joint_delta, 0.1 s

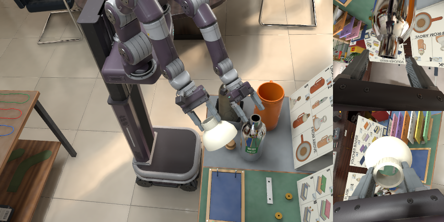R joints 39 -6 37 131 0 -29 -141, 353 -429 459, 57 -47 -68, -82 -33 -46, 55. L joints -45 59 22 71 -1 -25 0, 510 -261 297, 56 -57 -60, 71 70 0, 80. Torso joints 918. Base. Camera 423 -1042 1344, -20 58 -79, 98 16 -13

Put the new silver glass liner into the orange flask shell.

R500499500501500499500485 L498545488457502509499500 B500500500
